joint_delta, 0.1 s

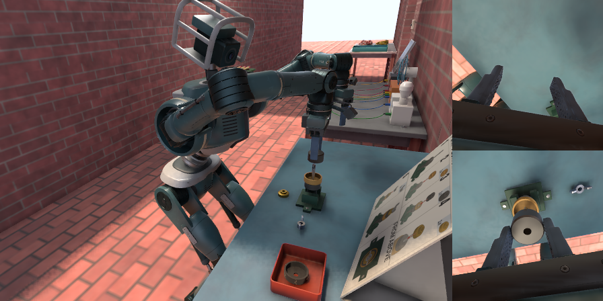R joints 122 21 -106 98 -61 84 -115, 419 -48 178, 0 0 -100, 10 -99 0, 45. L joints 126 56 -108 111 -67 94 -75, 404 245 188, 1 -1 -100, 79 -61 1, 69. Torso joints 261. Base. Camera 619 -831 544, -50 76 -41, 85 53 -5

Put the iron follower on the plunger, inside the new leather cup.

R496494501507498492512490 L500500500501500500500500 B500500500
